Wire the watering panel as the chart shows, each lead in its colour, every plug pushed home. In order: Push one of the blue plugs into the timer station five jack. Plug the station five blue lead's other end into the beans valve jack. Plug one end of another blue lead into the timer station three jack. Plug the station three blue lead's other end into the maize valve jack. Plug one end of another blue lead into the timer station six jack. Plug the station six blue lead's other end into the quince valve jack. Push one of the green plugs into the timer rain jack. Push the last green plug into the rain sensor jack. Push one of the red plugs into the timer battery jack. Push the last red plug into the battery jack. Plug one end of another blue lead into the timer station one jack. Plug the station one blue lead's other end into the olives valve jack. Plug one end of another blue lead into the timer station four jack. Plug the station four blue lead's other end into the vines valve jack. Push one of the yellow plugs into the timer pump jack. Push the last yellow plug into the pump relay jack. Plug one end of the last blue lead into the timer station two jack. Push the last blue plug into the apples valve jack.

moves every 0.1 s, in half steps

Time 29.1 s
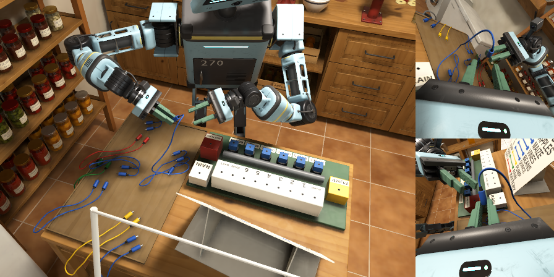C547 R472700455580552471467500406013e380679531 L486698460407518467463446576034e597732500

R506504497
hold
hold
hold
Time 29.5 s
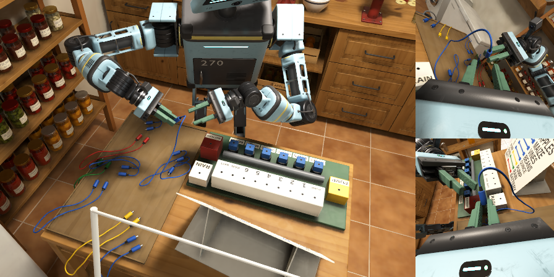C547 R473701455580552471467500406013e380679530 L486698460407518467463446576034e597732500

hold
hold
hold
hold
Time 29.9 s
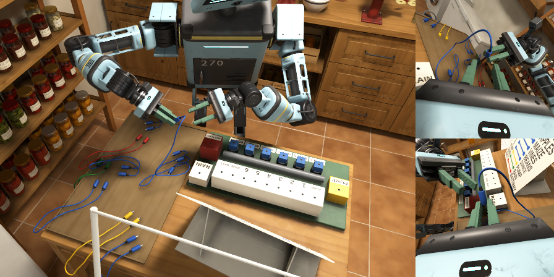C547 R473701455580553471467500406013e380679530 L486698460407518467463446576034e597732500

hold
L493496495
L483492490
L468488484
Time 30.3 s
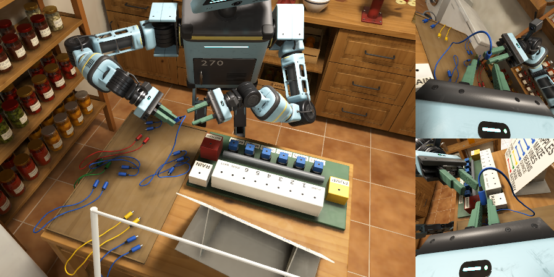C547 R473701455580553471467500406013e380679530 L485697458407518467463446576034e595731499

L458484481
L462484481
L472488486
L485494494
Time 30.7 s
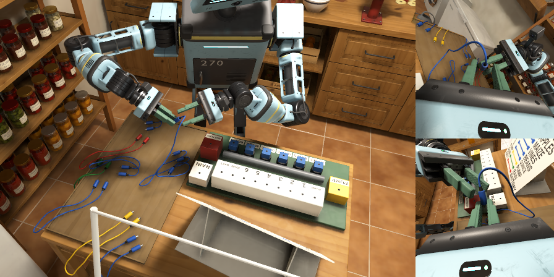C547 R473701455580553471467500406013e380679530 L477695455407518467463447576034e587728495

L494496497
hold
hold
hold
L498504500
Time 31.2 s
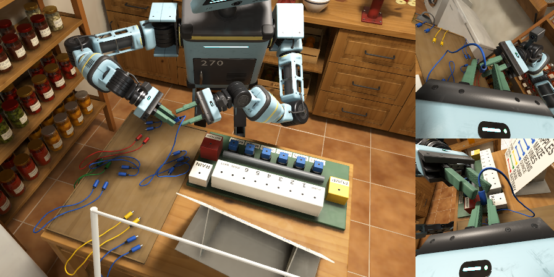C547 R473701455580553471467500406013e380679530 L476694454407518467463447576034e586728495

L494506501
L490508501
L488508500
L492506499
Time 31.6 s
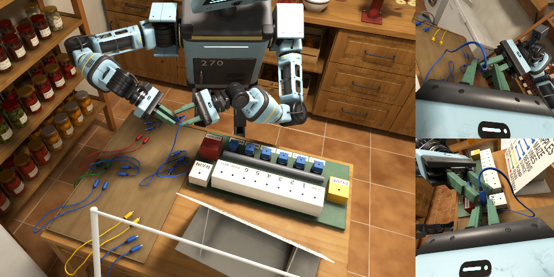C547 R473701455580553471467500406013e380679530 L474696454407518467463446576034e585728496

L496504499
hold
hold
L500498502500500500466
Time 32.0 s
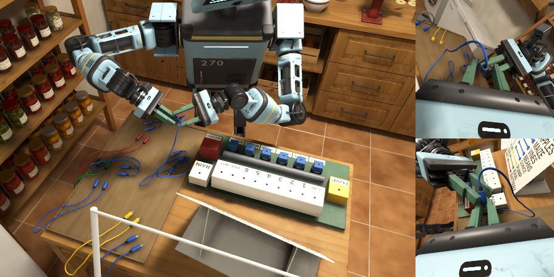C547 R473701455580553471467500406013e380679530 L474696454407518467463447576034e584729496

hold
L500500500
hold
R500500500500500500515
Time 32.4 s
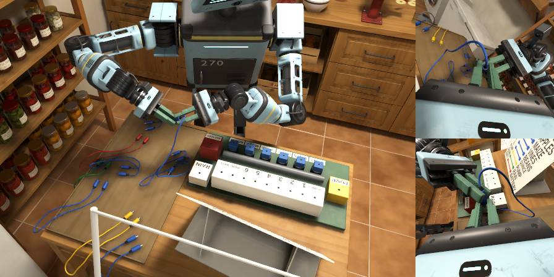C547 R473701455580553471467499406013e380679530 L474696454407518467462447576013e584729496

hold
hold
hold
hold
hold
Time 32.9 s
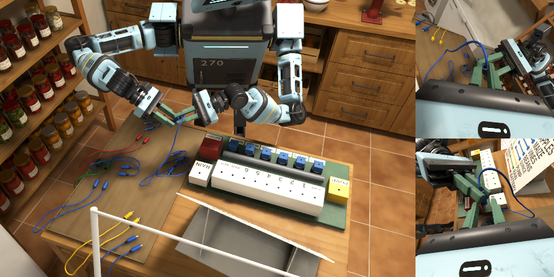C547 R473701455580553471467500406028e380679530 L474696454407518467463446576013e584729496

R485496506 L508494499
R468494510500500500503 L520488499
R448496512501496506500 L537484491497502494500
R436502508502492514500 L553486479494504487500
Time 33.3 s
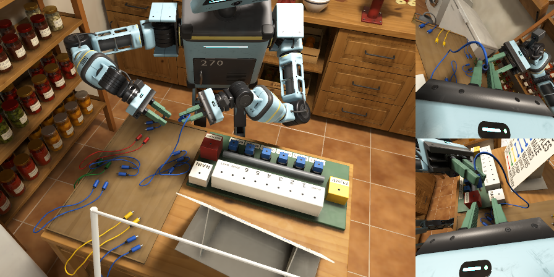C547 R465700457579555473468499405031e378679534 L479693453408520467462449577013e588727495

R434512500503486523500 L565494464491506479500
R437524490506482529500e506488483 L573506453488506470500
R439530486506480531500 L578510445486508468500
R439530486506480531500 L580512446484508466500
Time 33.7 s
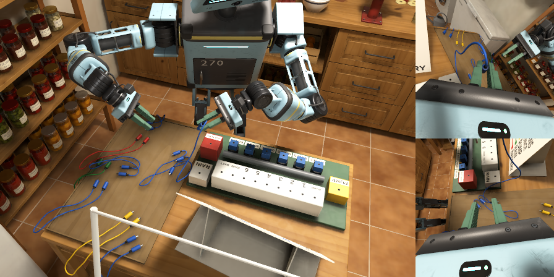C547 R451705455569571485482497402031e379677532 L495695442412537469456465583013e600716490

R439532488506480531500 L580514446484508466500
R443528487506482529500 L580512446484508466500
R457520490505486521500 L578512445486508466500
R472512494504490515500 L578514445486508466500
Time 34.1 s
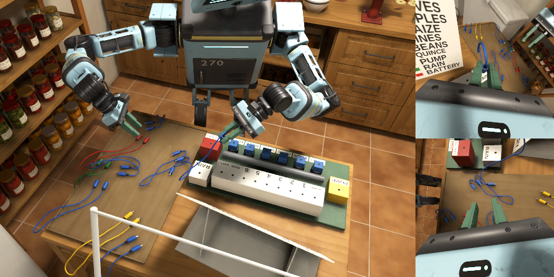C547 R440710453556583496494499400031e382676527 L512698431422555469455487588013e609706488

R486506496 L577520447488508470500
L577528449489506476500
L573542451494502485500
L568558454497500494500
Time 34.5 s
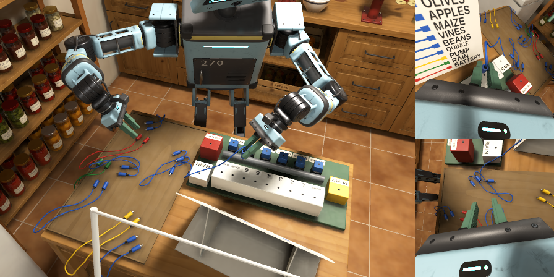C547 R439710452555584497495500400031e382676525 L529705420430564468457499590013e614701488

L560568459498500498500
L548568468
L531564480
L513556492
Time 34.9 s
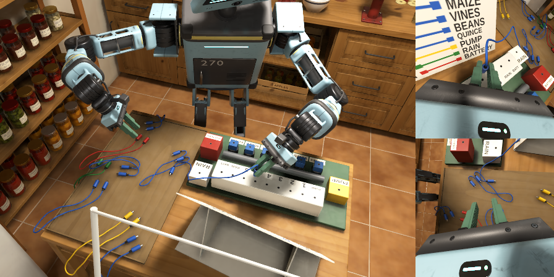C547 R439710452555584497495500400031e382676525 L538720414431564467457500590013e617707492

L502536496
L500518498
L500506500
hold
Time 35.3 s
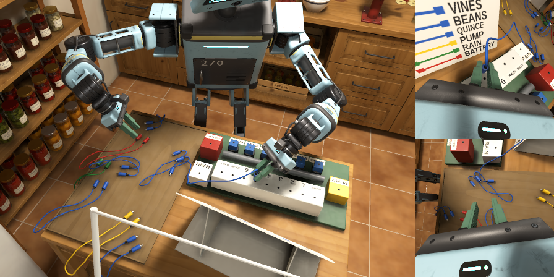C547 R439710452555584497495500400031e382676525 L538723414431564467457500590013e617709493

hold
R504502499498494502500 L503504506
R509504495495488505500 L505508511
R515508490493482509500 L508512515
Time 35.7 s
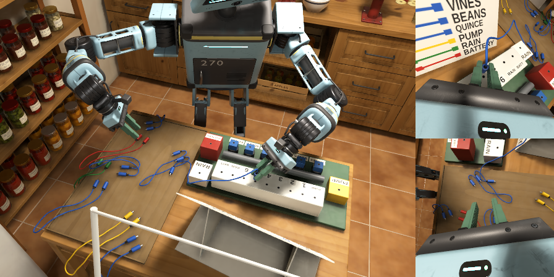C547 R440711452552585498501497400031e383676524 L538725415431564467457500590013e618710494

R520510484491474511500 L510514517
R522512483490470513500 L508516513
R522512483488468515500e523490465 L503516506
R522514483488468515500 L500516502
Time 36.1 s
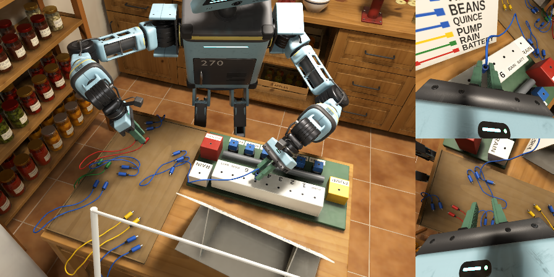C547 R444713449545589502521492403031e388675517 L540728418431564467457500590013e621712496

R524514483490468513500 L500516500
R524518483493466511500 L500514500
R524520483493466511500 L500510500
R522522483492466513500 L502508500
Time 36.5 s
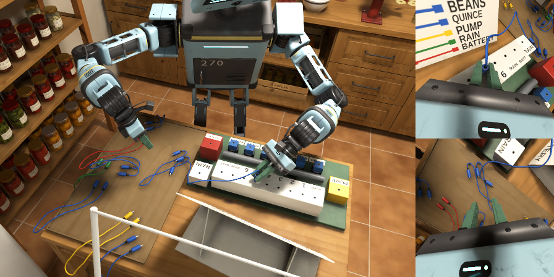C547 R450718444535594507549488413031e394675509 L540730418430564467457500590013e621713497

R522522483492466513500
R522524483495466511500 L502506500
R524526483495466509500
R524528483495466509500
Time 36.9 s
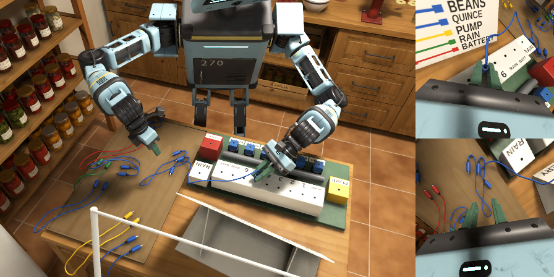C547 R455723441525596510570490430031e401676501 L540730418430564467457500590013e621713497

R522530483496466512500
R522530483497466510500
R524532483499464510500
R522534483499464510500
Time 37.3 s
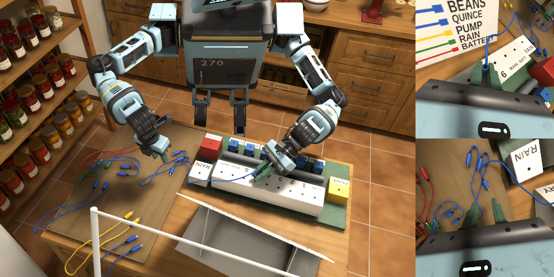C547 R460730437514598514587495451031e409677495 L540730418430564467457500590013e621713497

R522536483499466508500e544502469
R520532484501470508500
R516524486499476506500
R509514493499486504500
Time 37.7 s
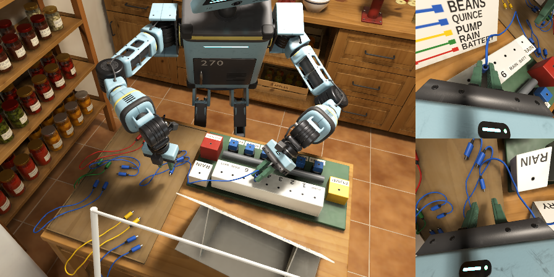C547 R464736434506598517595499470031e418678490 L540730418430564467457500590013e621713497

R502506496
hold
R502500500500500500500
hold
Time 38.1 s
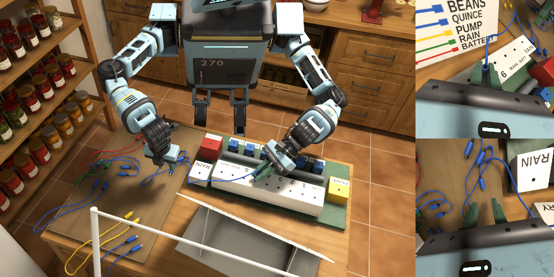C547 R464736434505598517596500470031e419678489 L540730418430564467457500590013e621713497

R500500500
R500502500500500500493 L502506500
R501514506 L502508500
R504530515500498500500 L502510500
R507552523500496500500 L502512500
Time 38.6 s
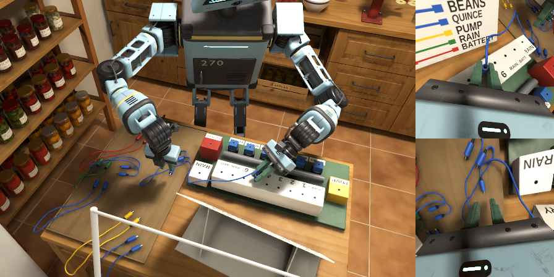C547 R464739436505598517596500471024e418680490 L540730418430563467457500590013e621713497

R511566526500496500500 L502512500
R507564521
R505552511
R501536504
